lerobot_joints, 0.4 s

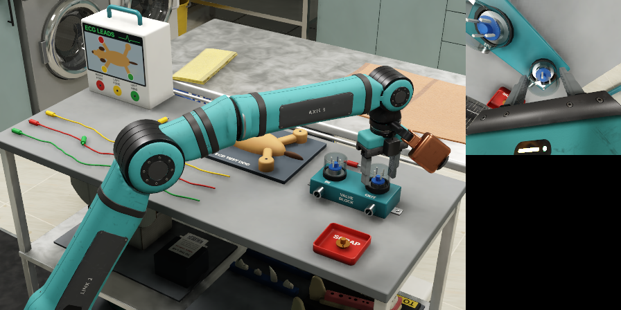R joints 27 27 63 0 90 89, 828 -394 83, 0 0 -100, 90 -44 0, 63. Camera -486 -1064 988, 66 56 -51, 64 -77 -1
{"j1.pos": 27.2, "j2.pos": 27.0, "j3.pos": 63.2, "j4.pos": 0.0, "j5.pos": 89.7, "j6.pos": 89.0, "grip.pos": 57}

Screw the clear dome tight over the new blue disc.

{"j1.pos": 27.2, "j2.pos": 27.0, "j3.pos": 63.3, "j4.pos": 0.0, "j5.pos": 89.5, "j6.pos": 29.4, "grip.pos": 57}
